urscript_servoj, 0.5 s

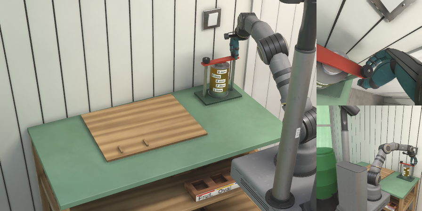R joints -11 37 -34 70 21 43 -2, 633 -108 190, -2 0 -100, 94 -34 -2, 41, tips 12 12 105, 18 66 105, 3 67 106. Torso joints 574. Base. Camera -918 964 1096, 77 -36 -53, -42 -91 -1
servoj([-0.1942, 0.6406, -0.5897, 1.2216, 0.3600, 0.7498, -0.0337])
rq_move(125)
set_thumb([0.012, 0.012, 0.105])
set_index([0.018, 0.066, 0.105])
set_middle([0.003, 0.067, 0.106])
set_torso([0.574])
set_base([0.000, 0.000, 0.0000])

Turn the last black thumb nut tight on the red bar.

servoj([0.3280, 0.8873, -0.0683, 0.7066, 0.6391, 1.2581, -1.1731])
rq_move(124)
set_middle([0.003, 0.066, 0.106])
set_base([0.000, 0.000, 0.0001])
